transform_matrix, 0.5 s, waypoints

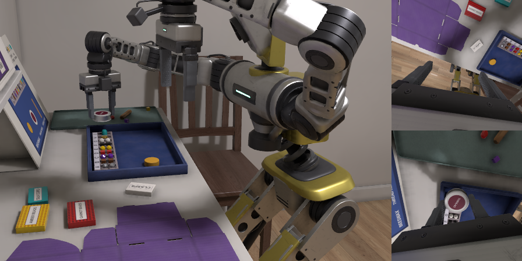R 422 -299 73, 0 -1 -100, -98 -21 0, 55. L 378 205 263, 0 0 -100, 0 -100 0, 110. Base. Camera 674 960 456, -39 -86 -33, -92 40 2
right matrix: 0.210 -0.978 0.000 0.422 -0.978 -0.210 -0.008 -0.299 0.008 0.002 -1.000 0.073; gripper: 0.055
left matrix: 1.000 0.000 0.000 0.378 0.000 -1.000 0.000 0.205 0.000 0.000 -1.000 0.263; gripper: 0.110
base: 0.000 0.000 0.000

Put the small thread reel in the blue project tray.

right matrix: 0.210 -0.978 -0.004 0.364 -0.978 -0.210 -0.001 -0.186 0.000 0.004 -1.000 0.072; gripper: 0.045
left matrix: 1.000 0.000 0.000 0.378 0.000 -1.000 -0.001 0.205 0.000 0.001 -1.000 0.263
